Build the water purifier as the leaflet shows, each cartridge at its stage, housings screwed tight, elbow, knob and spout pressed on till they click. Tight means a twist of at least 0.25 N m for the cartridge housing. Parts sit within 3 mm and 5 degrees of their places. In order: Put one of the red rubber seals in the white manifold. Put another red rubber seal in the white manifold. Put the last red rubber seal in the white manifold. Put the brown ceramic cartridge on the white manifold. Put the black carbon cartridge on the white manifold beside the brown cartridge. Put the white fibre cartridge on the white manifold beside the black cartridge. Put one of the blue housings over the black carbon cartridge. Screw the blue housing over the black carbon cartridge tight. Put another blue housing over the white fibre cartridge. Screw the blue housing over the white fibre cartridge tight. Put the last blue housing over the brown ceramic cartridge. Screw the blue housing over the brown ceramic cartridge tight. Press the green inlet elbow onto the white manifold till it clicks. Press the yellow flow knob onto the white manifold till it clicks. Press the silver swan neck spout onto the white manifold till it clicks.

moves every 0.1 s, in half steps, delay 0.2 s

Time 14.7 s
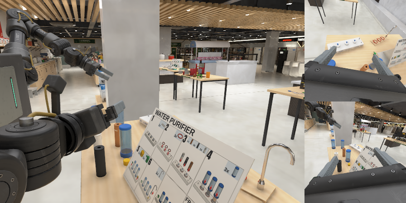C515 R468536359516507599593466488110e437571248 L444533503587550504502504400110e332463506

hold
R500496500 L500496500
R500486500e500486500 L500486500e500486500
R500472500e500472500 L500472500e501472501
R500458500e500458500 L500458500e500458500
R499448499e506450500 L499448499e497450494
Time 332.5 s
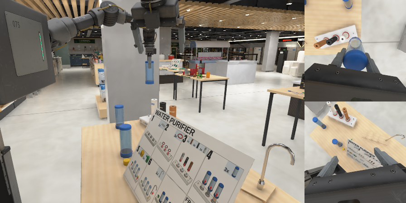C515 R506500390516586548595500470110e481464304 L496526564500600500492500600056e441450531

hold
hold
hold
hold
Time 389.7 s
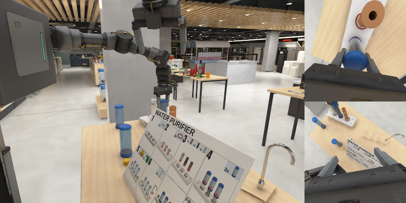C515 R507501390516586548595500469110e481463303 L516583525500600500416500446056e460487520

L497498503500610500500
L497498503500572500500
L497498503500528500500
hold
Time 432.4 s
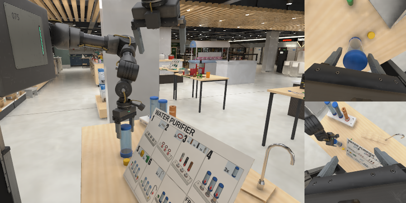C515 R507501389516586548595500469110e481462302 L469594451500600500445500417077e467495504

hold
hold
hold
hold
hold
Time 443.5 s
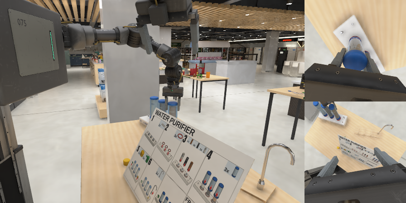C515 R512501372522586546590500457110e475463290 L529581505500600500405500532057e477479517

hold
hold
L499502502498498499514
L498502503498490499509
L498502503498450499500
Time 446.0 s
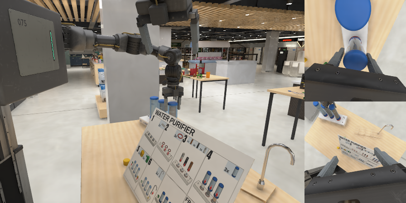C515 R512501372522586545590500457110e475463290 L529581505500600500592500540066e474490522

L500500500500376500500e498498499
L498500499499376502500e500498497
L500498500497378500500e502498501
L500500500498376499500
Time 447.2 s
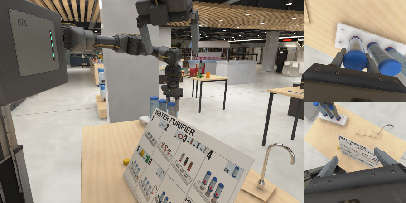C515 R512501372522586546590500457110e475463290 L529581505501600500443500582057e474491522

L499500502500620500504e502474494
L499500502500620500500
L499500502501618498500
L499500502501620498500
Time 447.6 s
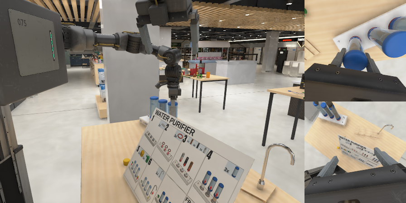C515 R512501372522586545590500457110e475463290 L529581505500600499517501599057e475488521

L499500502501620498500
L499500502501618498500
L499500502501618498500
L499500502501618498500e500496500
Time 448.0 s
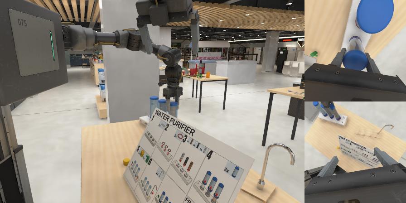C515 R512501372522586545590500457110e475463290 L529581505500600499584500554057e476484520

L499500502501618498500
L497500500501618498500e499500502
L497500500500620497500e495504509
L497500500500620497500
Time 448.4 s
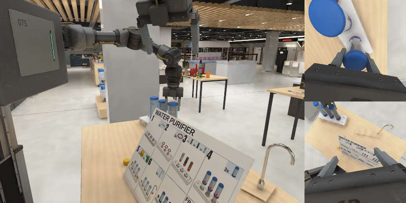C515 R512501372522586545590500457110e475463290 L529581505499600500597500474057e476482519

L497500500500618497500e496498505
L497500500500618497500e495504506
L497500500500618497500
L497500500500618497500e495502506
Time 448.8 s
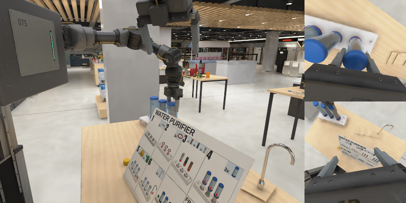C515 R512501372522586545590500457110e475463290 L529582505499600500546500411057e477482518

L497500500498620499500
L496500502498620499500e495504506
L496500502498618499500e494506511
L496500502498618499500
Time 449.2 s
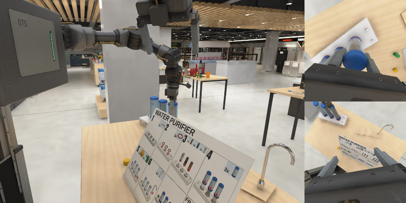C515 R512501372522586545590500457110e475463290 L529582505500600500465500406057e477482519

L496500502498618499500e496500505
L496500502500618500500
L498500503500618500500e499498504
L498500503500618500500
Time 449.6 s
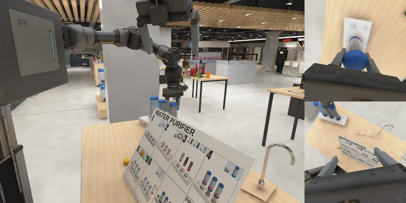C515 R512501372522586546590500457110e475463290 L529582505500600500407500463057e476482519

L498500503500612500500
L498500503500572500500
L498500503500528500500
hold
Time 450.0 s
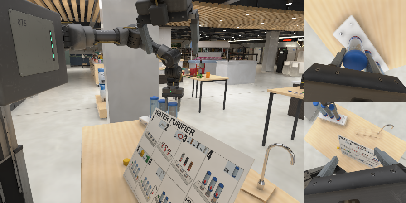C515 R512501372522586546590500457110e475463290 L529582505500600500408500540057e477481518

L498500503500500500500
hold
L498500503500498500514
L496500505500498500509
L495500504500470500500
L496500502500424500500
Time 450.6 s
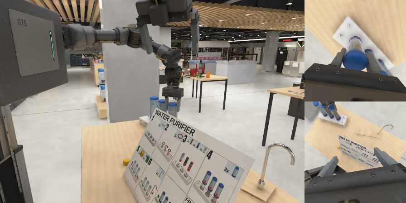C515 R512501372522586546590500457110e475463290 L529582505500600500411500545057e477480518

L500500500500388500500
L502500501500376500500
L501500498500372500500
L500500497500372500500
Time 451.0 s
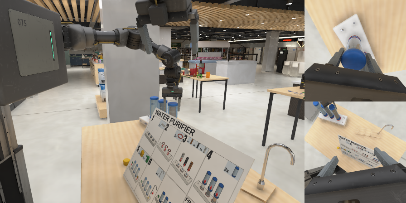C515 R512501373522586545590500457110e475463290 L528582505500600500400500503066e476482519

R498500499 L498500499500374500500
L499500502500374500500
R500500500 L499498502500374500500
L500500500500374500500e499508502
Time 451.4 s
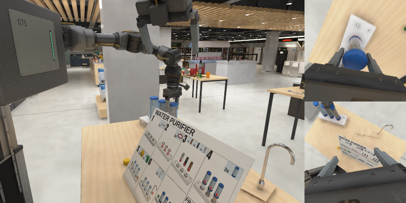C515 R512501372522586545590500457110e475463290 L528582505500600500436500424066e475488521

L500500500500374500500
L501500498500376500500e501498498
L498500499500374500500
L501498498500372500500e498498499
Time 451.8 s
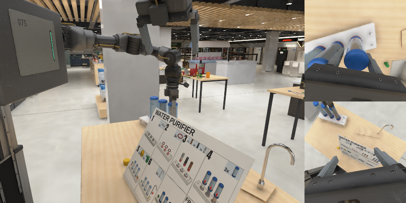C515 R512501372522586545590500457110e475463290 L528582505500600500518500402066e474490522

L499500502500372500500e499500502
L500498500500374500500e500496500
L498500499500374500500e500494500
L500500500500374500500
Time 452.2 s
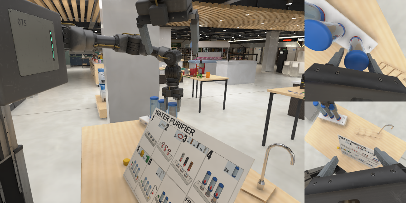C515 R512501372522586545590500457110e475463290 L528582505500600500588500453066e474491522

L500500500500374500500e500502500
L499500502500374500500e503496500
L500498500500374500500
L500500500500374500500e501500498
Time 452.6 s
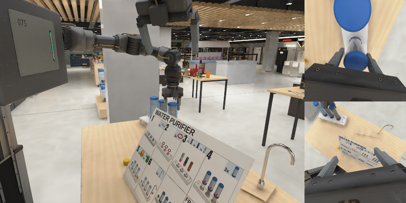C515 R512501372522586545590500457110e475463290 L528582505500600500592500539066e474491522

L498500499499372502500
L498498499500376500500e501492498
L497500500500374500500
L500498500500376500500
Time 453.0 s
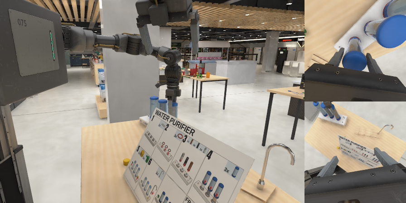C515 R512501372522586545590500457110e475463290 L529582505500600500528500596066e474491522

L500502500498396499500
L500500500500438500500
L499500502500472500486
hold
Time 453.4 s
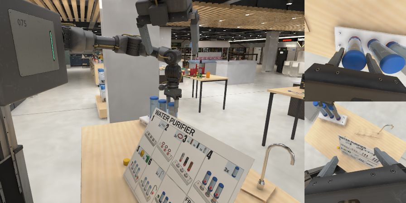C515 R512501372522586545590500457110e475463290 L528582505500600500448500586066e474493522

L500500500500522500500e501488498
L500500500500568500500
L498500503500604500500
L498500503500618500500
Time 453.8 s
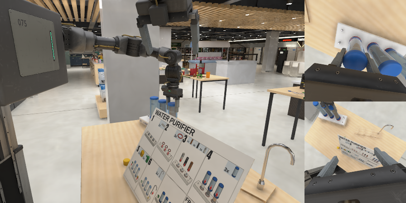C515 R512501372522586545590500457110e475463290 L529582505500600500442500582056e474493522

L498500503500620500493
L498500503500620500504e505476496
L498500503500620500500
L498500503500620500500
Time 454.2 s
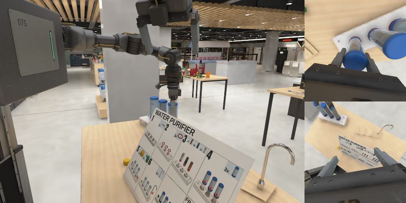C515 R512501372522586545590500457110e475463290 L529582505500600500514500599056e475490521

L496500502500622500500
L496500502500620500500
L496500502500620500500
R497498500 L496500502500620500500e502492501
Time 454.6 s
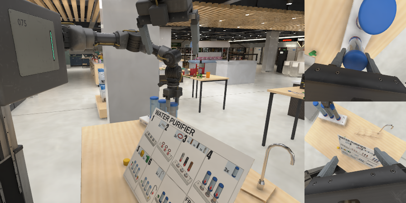C515 R512501372522586546590500457110e475463290 L529582505500600500583500556056e476485520

L496500502500620500500
L494500501500620500500e499498504
L494500501500620500500e498504506
L494500501500620500500
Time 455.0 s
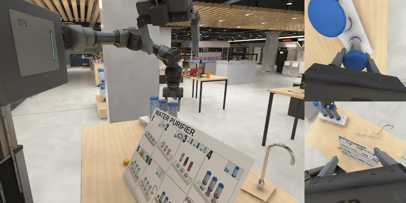C515 R512501372522586545590500457110e475463290 L529582505500600500597500476056e476483519

L494500501500622500500e499502504
L494500501500622500500
L493500502500618500500e498498503
L493500502500620500500e498498503
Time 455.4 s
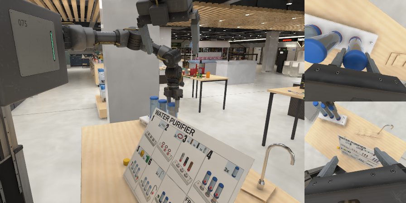C515 R512501372522586545590500457110e475463290 L529582505500600500547500412056e476483519

L493500502500620500500e497502508
L493500502500620500500e497504508
L493500502500620500500
L495500504500620500500e498502506
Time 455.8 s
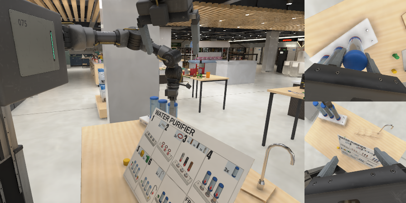C515 R513501372522586546590500457110e475463290 L529582505500600500467500405056e476483519

L495500504500622500500
L494500505500620500500e498496503
L494500505500620500500e499490502
L495500504500620500500e502486494
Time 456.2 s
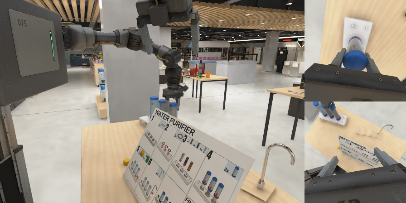C515 R512501372522586546590500457110e475463290 L529583505500600500408500461056e476483519

L496500505500594500500
L496500505500550500500
hold
hold
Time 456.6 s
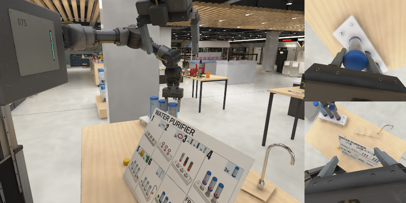C515 R512501372522586546590500457110e475463290 L529583505500600500407500537056e477481518

hold
L495500506500500500514
L494500508500492500510
L494500508500452500500
L495500506500408500500
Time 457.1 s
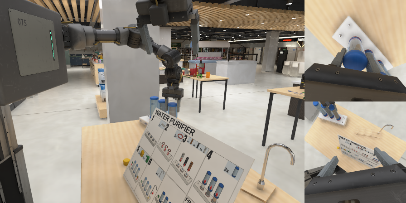C515 R512501372522586546590500457110e475463290 L529583505500600500409500543056e477480518

L499500502500384500500
L501500498500380500500
L501500496500380500500
L501500496500380500500
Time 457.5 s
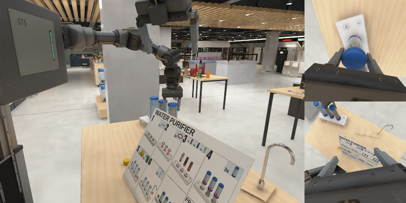C515 R512501373522586545590500457110e475463290 L528583506500600500402500481066e476483520

R498500499 L500498500500380500500
L499500502500378500500
R499500502 L499500502500380500500
L499500502500378500500e496514505
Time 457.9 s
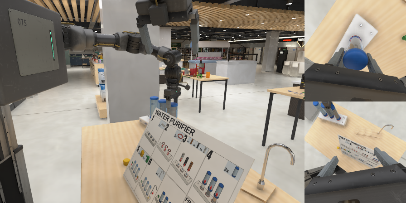C515 R512501372522586545590500457110e475463290 L528582505500600500449500414066e475488521

L498500499500378500500e498504503
L500498500500380500500e499500502
L500498500500380500500e500498500
L500500500500378500500e501496498
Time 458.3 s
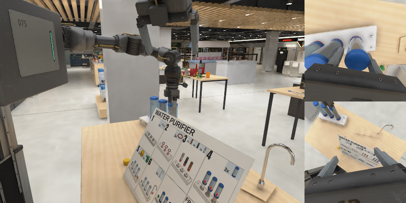C515 R512501372522586545590500457110e475463290 L528583505500600500531500405066e474491522

R500500500 L498500499500380500500
L500500500500378500500e503500500
L500500500500380500500
L500500500500388500500e504494498
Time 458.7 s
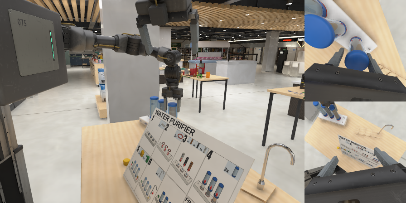C515 R512501372522586546590500457110e475463290 L528583505500600500592500461066e474491522

L497500500500420500500
L500498500500458500486
hold
L500500500500502500500
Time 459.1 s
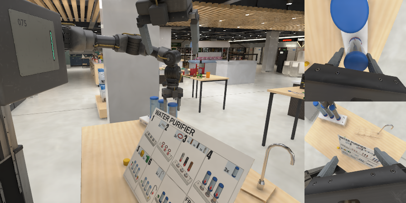C515 R512501372522586545590500457110e475463290 L528583505500600500596500526066e474491522

L497500498499544502500
L495500496500588500495
L494500498502612501500e508478493
L494502498502618501495
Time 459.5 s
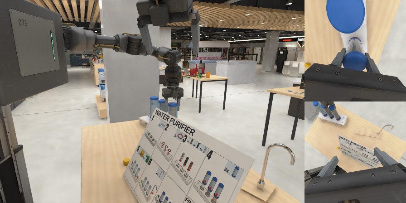C515 R513501373522586545590500457110e475463290 L529583506500600500599500512056e474490522

L492502497502618501500
L491502498500618500500
L491502498502620501500
L490502500502620501500
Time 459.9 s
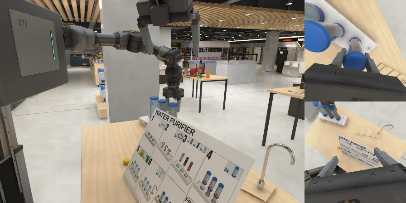C515 R513501372522586545590500457110e475463290 L529583505500600500578500437055e476486520

L489502501502618501500e502490501
L488502503502616501500e499496504
L488502503500618500500e495502506
L486502505500614500500e495500506
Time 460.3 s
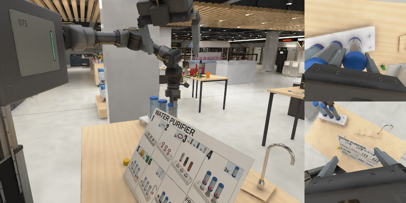C515 R513501372522586546590500457110e475463290 L530583505500600500506500400055e476483519

L488502506502596501500e499500504
L487500507502574501500e496504505
L488500509502560501500
L488500509502558501500
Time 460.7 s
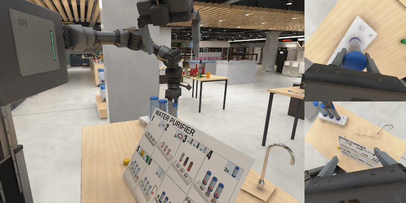C515 R513501372522586546590500457110e475463290 L530583504500600500440500420055e477483519

L491500508502558501500e499500504
L490500510502558501500e497506508
L492500507500540500500e496500502
L495502504500522500500e499498504
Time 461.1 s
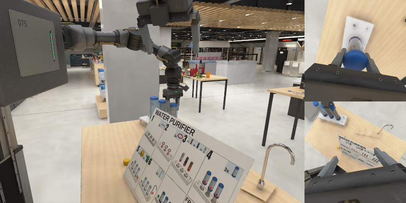C515 R513501372522586546590500457110e475463290 L529583505500600500415500448056e476483519

hold
R498498499 L497502500
hold
hold
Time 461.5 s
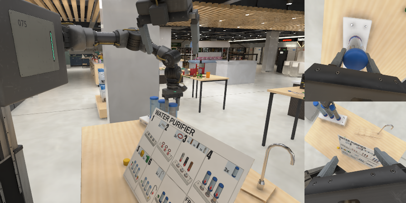C515 R512501372522586546590500457110e475463290 L529583505500600500410500457057e476484520

L497500500502506501514
hold
L498500499500506500500
hold
